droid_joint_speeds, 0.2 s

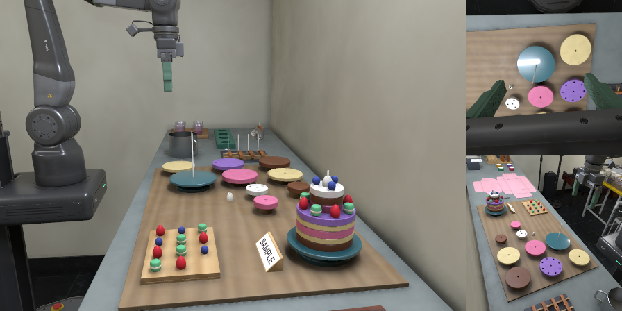R joints 9 8 89 0 83 -9, 404 -123 294, 0 0 -100, 0 100 0, 110. Torso joints 449. Base. Camera 423 -1140 357, 15 96 -25, 99 -16 0

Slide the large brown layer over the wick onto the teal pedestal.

[-0.08, 0.19, -0.14, -0.02, 0.05, 0.41, 0.00, 0.000, 0.000, 0.000, 0.00]
